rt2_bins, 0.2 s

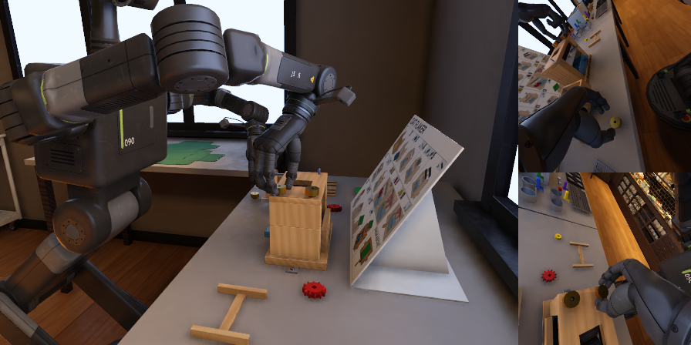R 445 -73 165, 1 0 -100, -63 -78 0, 26, tips 15 26 124, 24 67 126, 6 68 125, -10 40 66, -21 39 59. L 293 278 59, 0 0 -100, -34 94 0, 37, tips 15 -21 124, 24 -73 125, 7 -73 125, -10 -40 66, -22 -39 59. Base. Camera 573 -701 377, -25 93 -28, 97 25 -2

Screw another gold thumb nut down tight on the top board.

0 128 128 128 128 128 54 238 128 129 128 128 126 128 128 127 128 128 128 128 128 128 128 128 128 128 128 128 128 158 128 128 128 128 128 128 128 128 128 128 128 128 128 128 128 128 128 128
